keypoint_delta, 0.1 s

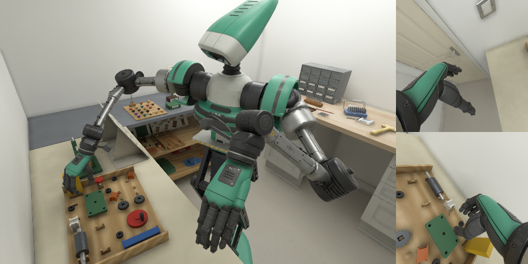R -442 625 674, 0 100 1, -54 1 -84, 41, tips 14 19 124, 21 75 126, 4 75 125, -12 76 122, -28 77 109. L 46 396 332, 0 100 0, 56 0 83, 96, tips 15 12 123, 21 -106 124, 4 -106 125, -13 -107 122, -28 -104 102. Base. Camera 1631, 1 48 88, 100 -2 0

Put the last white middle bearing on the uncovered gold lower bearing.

R487529452515501491483500506t500500500r500500500l500500500 L500500499500501501500501501 B500500500
